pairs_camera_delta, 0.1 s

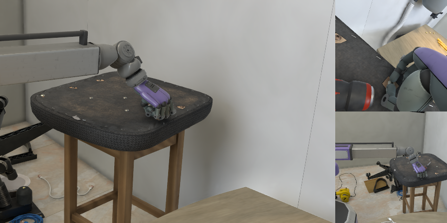R -26 26 1609, -1 87 50, 94 18 -30, 0, tips 18 38 103, 20 57 103, 6 33 79, -8 30 71, -17 31 64. Camera 783, 7 -93 -35

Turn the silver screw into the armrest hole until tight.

position x=-1 y=+0 z=-1 rotation rx=+0.1 ry=+1.4 rz=+0.4 index index_x=-1 index_y=-1 index_z=+0 middle middle_x=+0 middle_y=+2 middle_z=+2 ring ring_x=-1 ring_y=+1 ring_z=+1 little little_x=+1 little_y=+0 little_z=+2
